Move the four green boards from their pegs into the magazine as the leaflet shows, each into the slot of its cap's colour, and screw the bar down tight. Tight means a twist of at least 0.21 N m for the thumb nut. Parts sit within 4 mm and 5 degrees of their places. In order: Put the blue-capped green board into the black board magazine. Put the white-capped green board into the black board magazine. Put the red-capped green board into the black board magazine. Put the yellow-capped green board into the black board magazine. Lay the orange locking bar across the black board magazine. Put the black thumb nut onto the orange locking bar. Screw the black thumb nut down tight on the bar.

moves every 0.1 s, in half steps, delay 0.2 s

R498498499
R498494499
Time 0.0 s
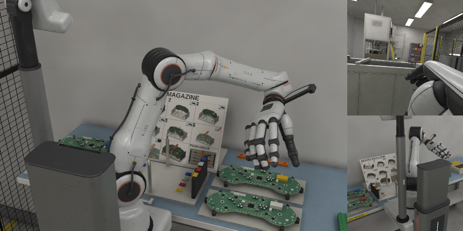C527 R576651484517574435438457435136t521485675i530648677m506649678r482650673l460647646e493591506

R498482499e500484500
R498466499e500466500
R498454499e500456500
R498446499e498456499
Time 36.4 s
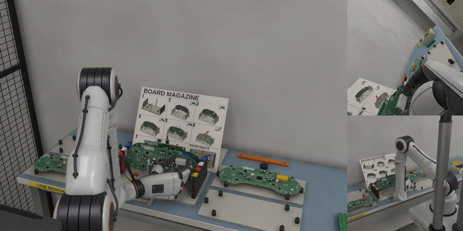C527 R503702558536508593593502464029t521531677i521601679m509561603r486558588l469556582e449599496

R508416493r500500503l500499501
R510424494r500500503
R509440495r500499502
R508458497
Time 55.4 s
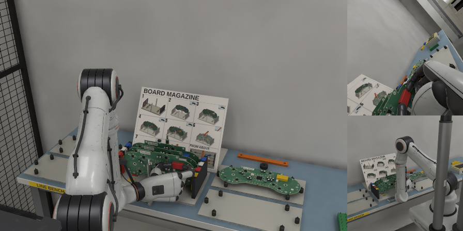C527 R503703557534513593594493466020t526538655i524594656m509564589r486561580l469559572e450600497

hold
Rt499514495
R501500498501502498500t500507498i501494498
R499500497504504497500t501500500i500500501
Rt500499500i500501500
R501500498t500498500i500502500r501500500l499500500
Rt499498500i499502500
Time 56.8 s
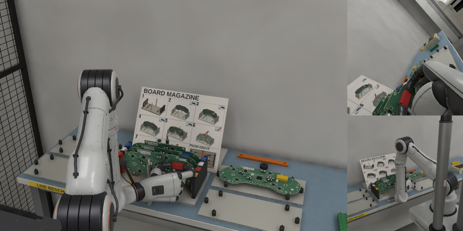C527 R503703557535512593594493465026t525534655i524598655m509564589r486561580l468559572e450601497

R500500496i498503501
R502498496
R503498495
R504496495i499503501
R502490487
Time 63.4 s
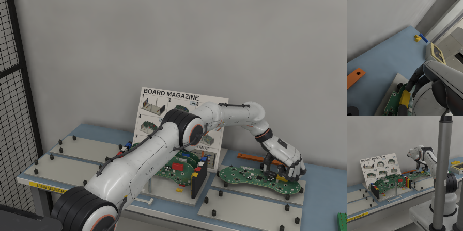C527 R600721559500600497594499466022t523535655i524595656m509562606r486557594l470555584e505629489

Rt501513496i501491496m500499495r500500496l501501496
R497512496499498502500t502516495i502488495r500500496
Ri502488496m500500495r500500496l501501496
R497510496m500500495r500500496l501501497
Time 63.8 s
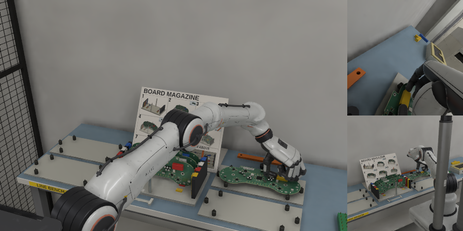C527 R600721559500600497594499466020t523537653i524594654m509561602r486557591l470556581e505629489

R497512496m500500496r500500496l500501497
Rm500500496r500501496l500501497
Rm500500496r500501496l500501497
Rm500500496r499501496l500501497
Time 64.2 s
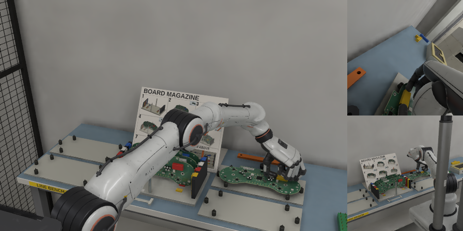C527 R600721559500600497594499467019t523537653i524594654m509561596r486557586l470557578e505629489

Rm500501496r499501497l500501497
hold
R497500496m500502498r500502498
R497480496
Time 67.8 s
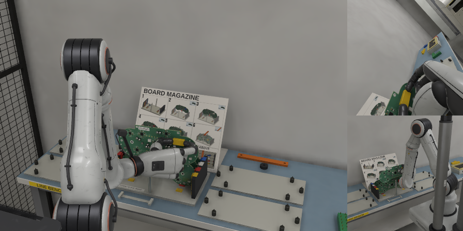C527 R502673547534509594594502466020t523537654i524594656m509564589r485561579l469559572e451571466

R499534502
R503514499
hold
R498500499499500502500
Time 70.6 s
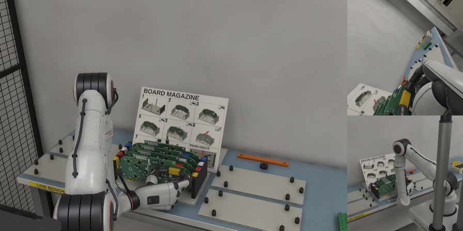C527 R500703548536502593593502464023t522536655i524595656m509564589r485561580l468559573e446604499

Rt500497500i500503500
Rt500499500i500502500
Rt500499500
hold
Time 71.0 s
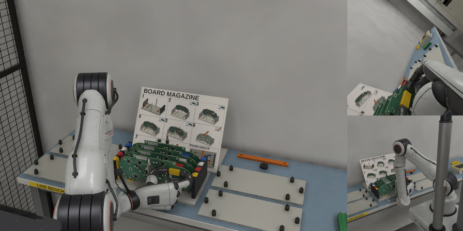C527 R500703548536502593593502464027t523533655i524598656m509564589r485561580l469559573e446603499

R501498498
R504496497r501500500l499500500
R504494497
R504494497
R502490492r499500500l501500500
R500482482
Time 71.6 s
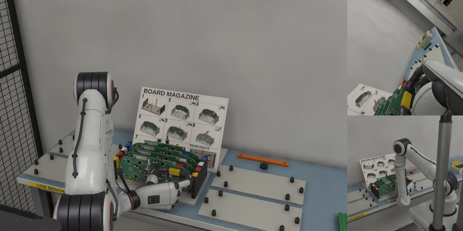C527 R500702548536502593593502464027t523533655i524598656m509564589r486561580l468559573e446603499

R500462478m500500502r499499501l501499501
R501436483m500499504r500499502l501500502
R502420490i499501500m500499508r500498506l501500502
R505418494t500501500m500500508l502496505
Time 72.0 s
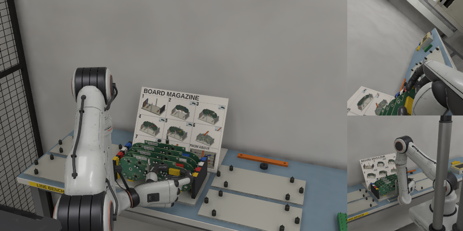C527 R500696545536502593593502464027t523532655i524598656m509564590r485560580l468558573e446599496

R504430497m500500508r501496506l501498505
R504446497m500499507r501497505
R503470499m500499505r500498504l501500502
Rr500500503l500500502
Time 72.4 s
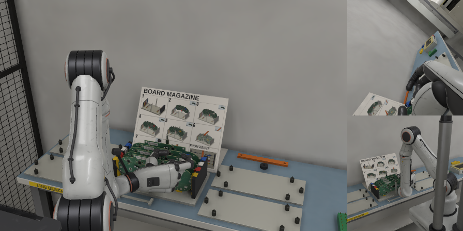C527 R501682544536502593593502464027t523533655i524599656m509563600r486557587l469556578e447583483

R501498498m500500502l500500502
Rm500500501r500501502l500500502
R501498498l501500502
Rt506502502i499505503m500500501
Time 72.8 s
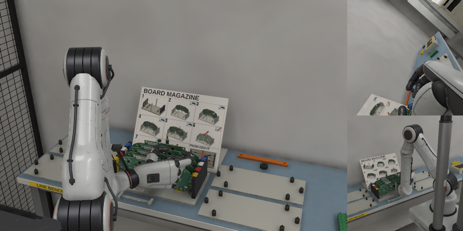C527 R501678544536502593593502464026t523533655i524599656m509562605r486556591l469556582e448580479

Rt536521504i499530510m499499521r500498506l500500503
Rt562548492i504567504m497541564r497512548l499500522
Rt561572472i513586482m496616561r491571577l490529557
Rt527580455i512564473m499642514r488634543l475590551
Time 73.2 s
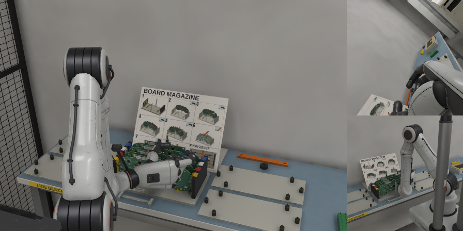C527 R501678544536502593593502464025t537539658i522611662m509560612r486556594l470556584e448580479

Rt496564456i509526483m501598476r491629489l475608513
Rt483536475i505509492r499570467l484578478
Rt489512493i501498502m500505495r501518485l497528481
Rt498491508i491469526m499471517r502491508l499505495
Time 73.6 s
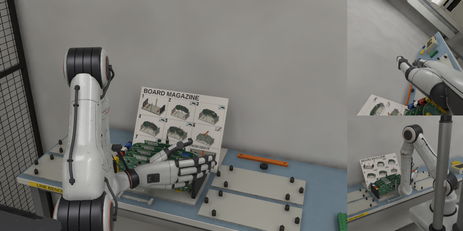C527 R501678544536502593593502464043t592639609i536699642m506708655r474695649l444657637e448580479

Rt492470518i486422541m499404522r503438530l502476515
Rt476451517i490388529m502366474r508377504l514417517
Rt458441502i497410508m503398437r509380447l523392473
Rt459450490i501455496m504459443r506432429l519424441
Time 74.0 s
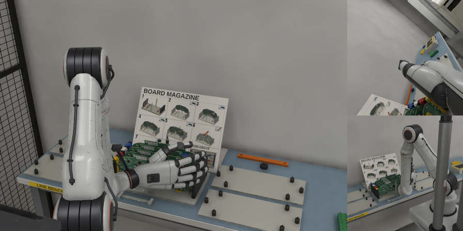C527 R501678544535502593593502465000t578623622i524642678m505633677r477655668l445651639e448580479

Rt474470492r503483457l513476450
Rt489488494i500498499m500499494r501498489
Rt496496497i500494498m500500493r500500493l501500495
R507496499496500498500i501491497
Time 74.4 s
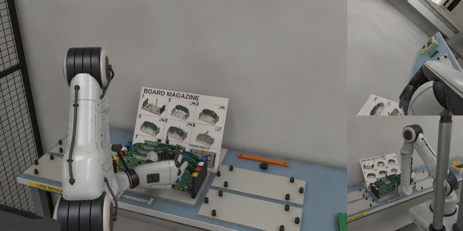C527 R501678544536502593593502464000t533565617i524574678m509562612r486556600l468555588e448580479

R518494504492498494500i501496499m500500497
R533492509486496491500i500499500
R546488515480494486500
R557486520475492484500
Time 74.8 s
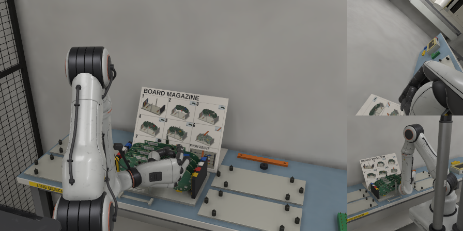C527 R503677545535505594594498465000t530563614i525568676m509562606r486557594l469555585e449579479

R565488526474490481500i500499500
R570492531472490480500
R570496535472490480500i500500501
R570498540472488480500i500501500
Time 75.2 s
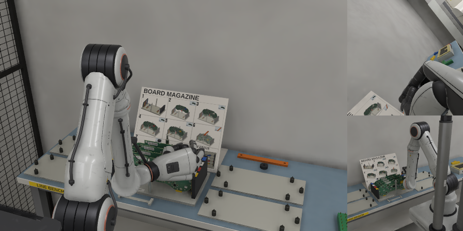C527 R516676551530517594594480473000t530563614i524568677m509562606r486557594l469555585e459577475

R571502542472488480500i500502501
R571502542474488481500i500502501
R572504545474488481500i499502501
R570506544472486480500
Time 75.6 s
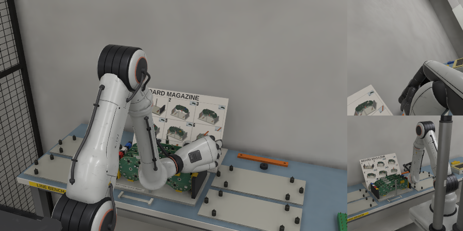C527 R531677560526532591592462488000t530562614i525567677m509562606r486557594l469555585e471577472

R571508547473486478500
R571508547474486479500
R569510546474486481500
R567510545474486481500
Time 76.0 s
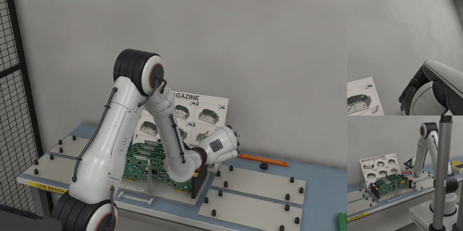C527 R546680570522546586585447506000t530563614i524568677m509562606r486557594l469555585e480579471

R567512545474486479500
R565514546474486479500
R565514546473484478500
R563516545473484478500
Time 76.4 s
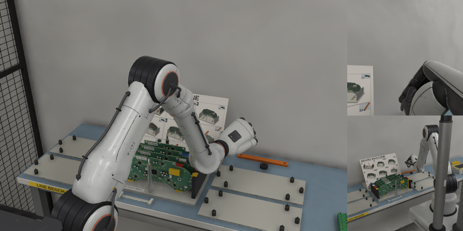C527 R561684581521558578575439526000t530563614i524568677m509562606r486557594l469555585e489584471

R562518542474486479500
R561522544474488479500
R558524545475488477500
R554530545475488477500
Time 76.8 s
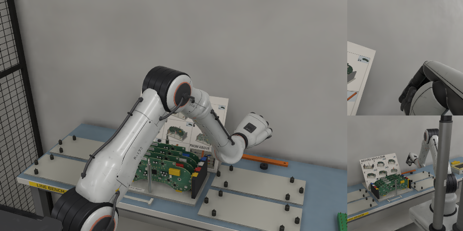C527 R575689590522570568560435547000t530563614i524568677m509562606r486557594l469555585e496592474

R553540543475488477500
R544550534481490480500
R531562523487494485500
R516560514494498490500
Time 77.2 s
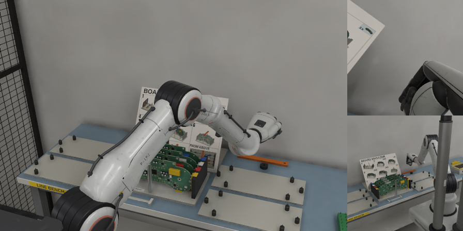C527 R587697599528578556545438564000t530563614i524568677m509562606r486557594l469555585e503603478

R503548504
R496528500
R496510498
hold
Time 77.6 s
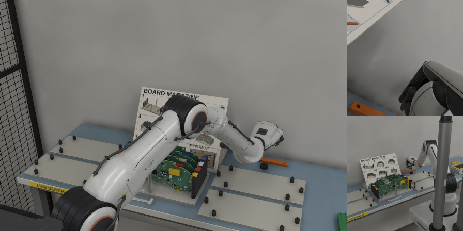C527 R591709602531579552540439568000t530563614i524568677m509562606r486557594l469555585e507615482

hold
R498498499
hold
R496498500
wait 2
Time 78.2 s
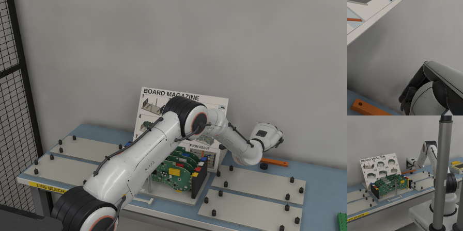C527 R591710602531579553540439568000t530563614i524568677m509562606r486557594l469555585e507616483

R498496499
hold
R500500500
R503512504
R508524506
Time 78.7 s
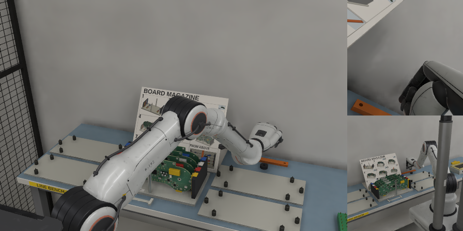C527 R590710602531579553540439568000t530563614i524568677m509562606r486557594l469555585e507616483

R512534508
R514536509
R508532506
R502524501
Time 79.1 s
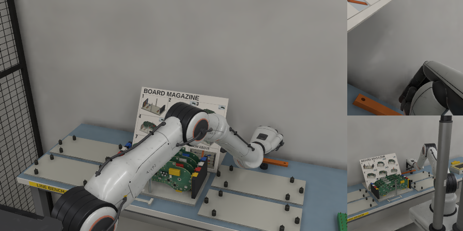C527 R592715604531579553540439568000t530563614i524568677m509562606r486557594l469555585e508621484

R499516497
R499514497
hold
R498502499500498500500
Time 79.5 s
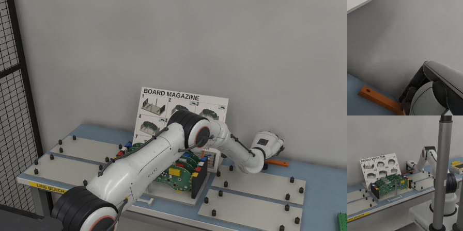C527 R593722604531579553540439568000t530563614i524568677m509562606r486557594l469555585e509627485

hold
hold
R487496490
R478496481
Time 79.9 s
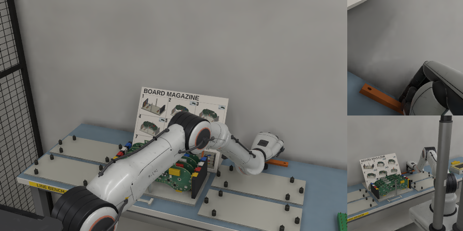C527 R594722605531579553540439568000t530563614i524568677m509562606r486557594l469555585e510629485

R473498478
R472498480i500498499
R474500481
R477498483i501497499
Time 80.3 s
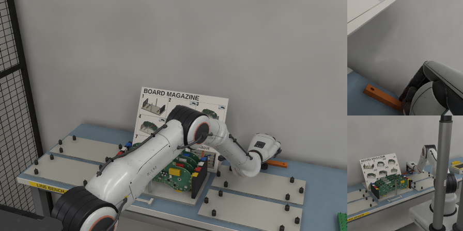C527 R589722601531579553540438568000t530563614i524569677m509562606r486557594l469555585e509624485

R485498489i500498500
hold
Ri500499500
Ri500501500
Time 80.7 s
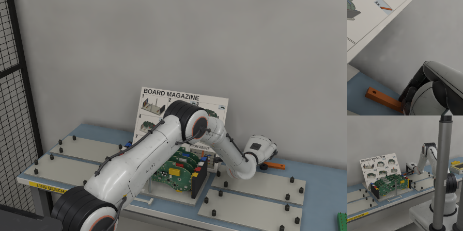C527 R586722598531579553540438568000t530563614i525567677m509562606r486557594l469555585e508620484

R499496497
R498480499i500499500
R499464502497502501500i500499500
R497462505488506501500i500501500
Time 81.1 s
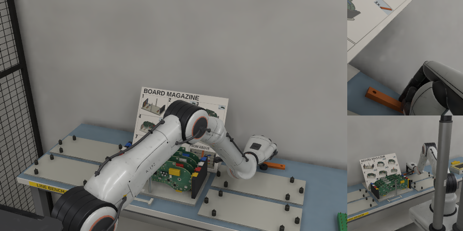C527 R585722598531579553540439568000t530563614i525567676m509562606r486557594l469555585e508620484

R497472507479510503500
R493480506471510504500
R491482505466510506500
R493482501468506507500i499502501
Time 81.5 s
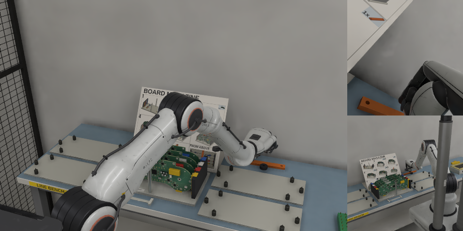C527 R585716599532585543544447572000t530562614i525565676m509562606r486557594l469555585e504614484

R493486497472502509500
R494488493475498510500
R492488494475494515500i500502501
R498490486476490518500
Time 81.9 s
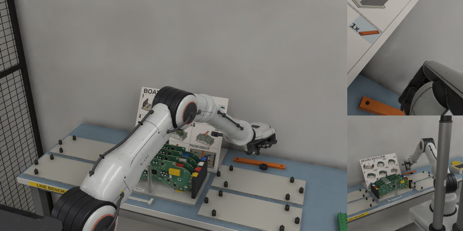C527 R584714598527594522550467580000t530562614i525566676m509562606r486557594l469555585e500610485

R500492480477484520500
R497494479482482520500
R497496479488482521500
R496496480494484517500
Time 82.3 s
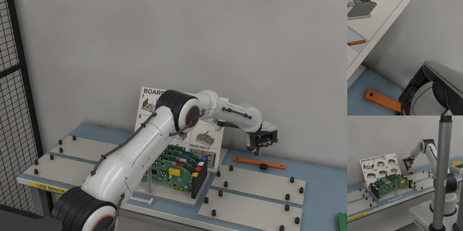C527 R582713595513599507545488589000t530563614i525568677m509562606r486557594l469555585e502612485

R499494484496488514500
R498494490498492508500
hold
hold
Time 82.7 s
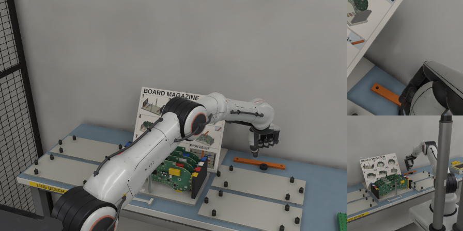C527 R581712591502600502536497593000t530563614i525568677m509562606r486557594l469555585e507617484

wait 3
R499498497
R500498496
hold
hold
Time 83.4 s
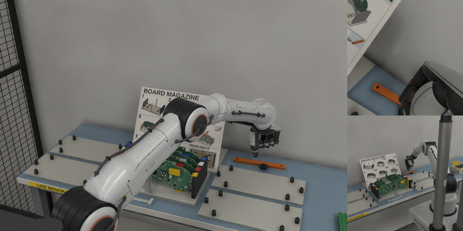C527 R581712591501600503535497594000t530563614i525568677m509562606r486557594l469555585e507618483

hold
Rt500500503i499505501
Rt499498525i497524505
Rt495474554i496547506
Rt493442556i497559501l501501500
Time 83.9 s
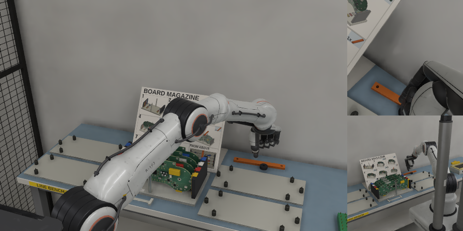C527 R581712591501600503535497594000t530563615i525569677m509562606r486557594l469555585e507617483

Rt493430530i499550495
Rt497455506i501532494
Rt499479497l501500500
Rt500491498
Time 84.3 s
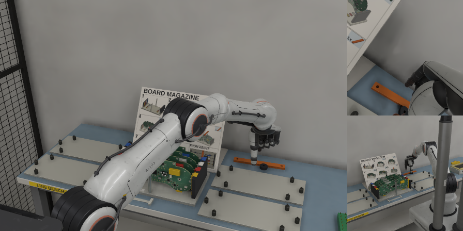C527 R581712591501600502535497594070t523507678i521634680m509562606r486557594l469555585e507618483

Rt500495499
hold
Rt500510501i500488502
Rt500516501i500482502
